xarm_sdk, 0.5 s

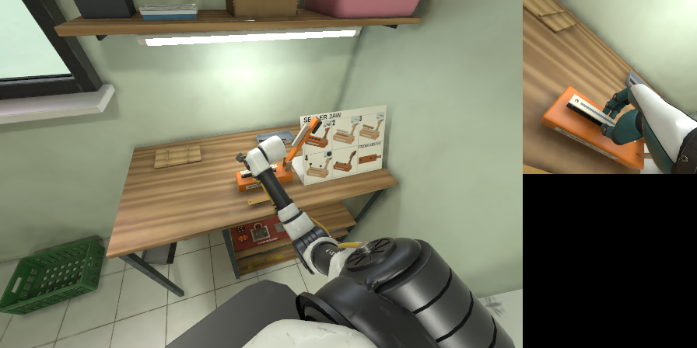R 539 -363 885, 3 -3 -100, 95 -31 4, 14, tips 15 32 124, 24 61 125, 6 61 125, -10 43 56, -22 42 51. Base. Head -34 45. Camera 76 -50 1449, 56 -39 -73, -56 -83 2
arm.set_servo_cartesian([539.4, -363.5, 884.7, 177.7, 1.3, 72.1])
arm.set_gripper_position(124)
arm.move_thumb(14.6, 32.2, 124.0)
arm.move_index(23.7, 61.1, 124.9)
arm.move_middle(6.0, 61.3, 124.7)
arm.move_ring(-9.9, 42.9, 56.2)
arm.move_little(-22.0, 42.0, 51.0)
base.move(0.0, 0.0, 0.0)
head.move(-34.1, 45.1)

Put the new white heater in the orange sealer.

arm.set_servo_cartesian([539.2, -363.6, 878.4, 177.6, 1.3, 72.1])
arm.set_gripper_position(0)
arm.move_thumb(15.1, 40.7, 121.8)
arm.move_index(23.0, 57.5, 124.2)
arm.move_middle(6.1, 57.3, 123.1)
arm.move_ring(-10.1, 42.3, 56.0)
arm.move_little(-21.6, 42.0, 50.9)
head.move(-33.9, 45.1)
